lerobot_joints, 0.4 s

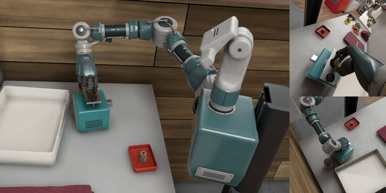R joints 109 52 -114 73 -39 93 78, 521 -258 170, -1 1 -100, -49 87 1, 14, tips 12 31 123, 25 61 125, 4 60 125, -9 41 57, -21 40 52. Torso joints 624. Base. Camera 183 781 953, 9 -80 -59, -98 -19 11
{"j1.pos": 109.2, "j2.pos": 51.8, "j3.pos": -114.5, "j4.pos": 73.2, "j5.pos": -39.4, "j6.pos": 92.7, "j7.pos": 78.3, "grip.pos": 14, "thumb_x.pos": 11.6, "thumb_y.pos": 31.4, "thumb_z.pos": 123.0, "index_x.pos": 25.2, "index_y.pos": 61.1, "index_z.pos": 125.1, "middle_x.pos": 4.0, "middle_y.pos": 59.5, "middle_z.pos": 125.3, "ring_x.pos": -9.4, "ring_y.pos": 40.9, "ring_z.pos": 57.3, "little_x.pos": -21.1, "little_y.pos": 39.7, "little_z.pos": 52.4, "t1.pos": 623.7, "forward.pos": 0.0, "left.pos": 0.0, "turn_left.pos": 0.0}

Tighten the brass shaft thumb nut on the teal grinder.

{"j1.pos": 112.3, "j2.pos": 58.7, "j3.pos": -116.0, "j4.pos": 80.8, "j5.pos": -40.3, "j6.pos": 79.8, "j7.pos": 95.9, "grip.pos": 0, "thumb_x.pos": 22.1, "thumb_y.pos": 54.8, "thumb_z.pos": 114.6, "index_x.pos": 20.6, "index_y.pos": 44.6, "index_z.pos": 118.4, "middle_x.pos": 5.1, "middle_y.pos": 43.9, "middle_z.pos": 117.4, "ring_x.pos": -10.4, "ring_y.pos": 41.8, "ring_z.pos": 56.6, "little_x.pos": -21.3, "little_y.pos": 41.1, "little_z.pos": 51.0, "t1.pos": 623.4, "forward.pos": 0.2, "left.pos": 0.0, "turn_left.pos": 0.1}
